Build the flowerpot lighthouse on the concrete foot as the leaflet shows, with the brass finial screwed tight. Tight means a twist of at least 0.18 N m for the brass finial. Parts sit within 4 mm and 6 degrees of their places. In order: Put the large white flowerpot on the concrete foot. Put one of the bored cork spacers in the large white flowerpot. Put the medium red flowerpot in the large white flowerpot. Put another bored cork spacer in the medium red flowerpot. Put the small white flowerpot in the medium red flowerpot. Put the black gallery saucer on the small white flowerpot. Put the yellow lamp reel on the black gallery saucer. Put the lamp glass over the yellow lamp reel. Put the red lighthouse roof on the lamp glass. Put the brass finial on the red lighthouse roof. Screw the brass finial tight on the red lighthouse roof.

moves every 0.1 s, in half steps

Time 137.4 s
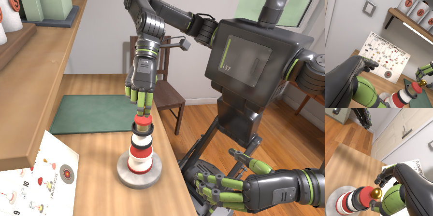C536 R498577358499600499496499400037t515521624i523572626m506572625r490540566l478539559e478523456 L539577311440538570576500565096t515512623i521394624m504394625r487393622l472396602e661553308

hold
R501500504500500500500
hold
Rt500502500i500497500m500498500
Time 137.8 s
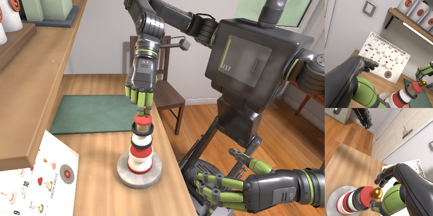C536 R498577358500600500497500400037t515521624i523572626m506572625r490540566l478539559e478523456 L539577311440538570576500565096t515512623i521394624m504394625r487393622l472396602e661553308

R501498504500502500500t500504500i500494500m500495500
R501498504500504500500t500504500i500494500
R501498504500504500500t500504500i500494500m500495500
Rt500504500i500494500m500495500
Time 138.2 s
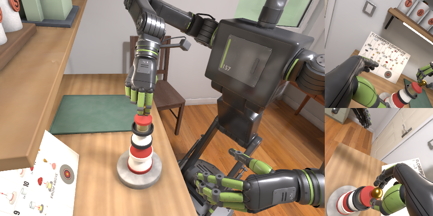C536 R498578359500600500494500400027t515525624i523566626m506567625r490540566l478539559e478522456 L539577311440538570576500565096t515512623i521394624m504394625r487393622l472396602e661553308

Rt500504500i500494500m500495500
Rt500504500i500494500m500495500
Rt500499500i500497499m500499499
Rt500505499i500497499m500497499r500500499
Rt501511497i499495498m500495498r500500497l501501498
